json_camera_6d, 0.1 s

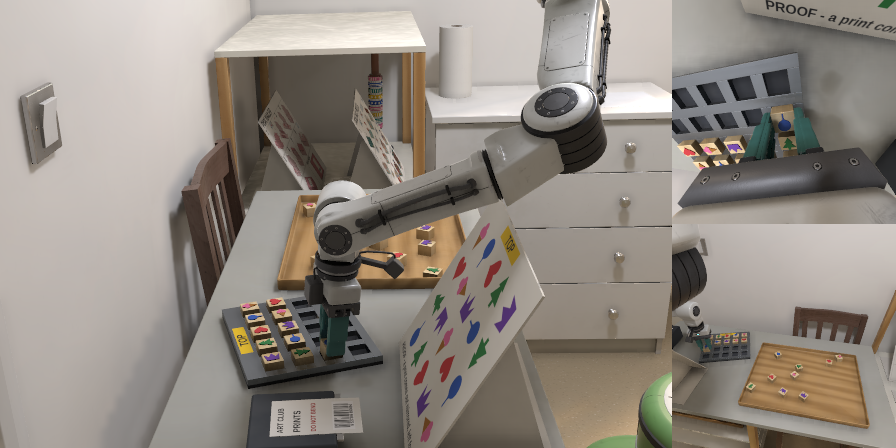R -6 184 1252, -6 91 41, 29 41 -86, 29. Base. Camera 660, -3 -93 -36
{"arm": {"position": [-0.006, 0.184, 1.252], "rotation": [0.956, -0.066, 0.287, 0.288, 0.413, -0.864], "gripper": 0.029}, "base": [0.000, 0.000, 0.000]}

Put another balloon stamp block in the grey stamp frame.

{"arm": {"position": [-0.007, 0.188, 1.255], "rotation": [0.956, -0.138, 0.259, 0.292, 0.352, -0.889], "gripper": 0.000}, "base": [0.000, 0.000, 0.000]}
